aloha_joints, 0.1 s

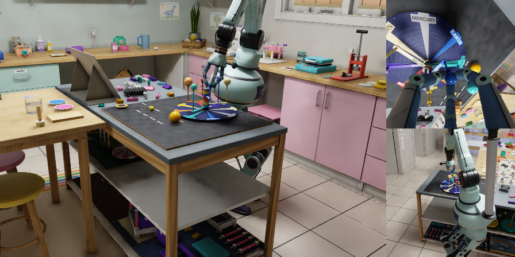R joints 88 30 108 -4 27 38, -48 -544 935, -17 -26 -95, -51 -81 31, 21, tips 0 -18 146, 16 9 146, -16 9 146. Torso joints 260. Base. Camera 638 -2156 1331, -41 85 -34, 90 44 2
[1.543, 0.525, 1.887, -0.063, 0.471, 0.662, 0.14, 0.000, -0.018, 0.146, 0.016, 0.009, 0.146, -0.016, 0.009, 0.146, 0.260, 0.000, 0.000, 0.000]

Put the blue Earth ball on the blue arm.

[1.542, 0.533, 1.887, -0.065, 0.463, 0.664, 0.04, 0.000, -0.011, 0.143, 0.009, 0.003, 0.142, -0.007, 0.004, 0.142, 0.260, 0.000, 0.000, 0.000]
